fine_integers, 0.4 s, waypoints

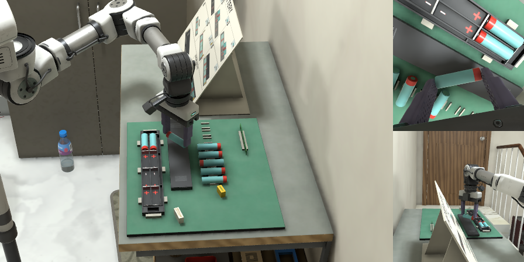R 592 -248 71, 2 4 -100, -38 92 3, 64. Camera 55 -1405 1115, 36 69 -63, 90 -44 2
59214,-24752,7127,-6094,30551,613,6405

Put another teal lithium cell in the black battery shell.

51131,-25326,6937,4148,30925,1316,5712
